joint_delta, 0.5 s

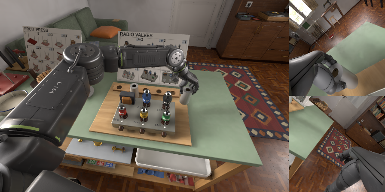R joints 16 142 -48 129 -38 11 159, 348 -450 184, 0 0 -100, 100 0 0, 81, tips 13 -10 103, 18 89 104, 3 90 105, -11 90 102, -24 88 86. L joints 94 19 -101 73 110 -47 -23, 589 -25 128, 0 0 -100, -34 94 0, 36, tips 12 -17 104, 18 -66 105, 3 -66 106, -10 -57 102, -23 -59 92. Torso joints 664. Base. Head 19 46. Camera 129 25 536, 66 23 -72, 33 -95 0

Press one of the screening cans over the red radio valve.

R500501500500500499500500 L613606545609558393519485t505459480i499529491m501518495r500500500l500500500
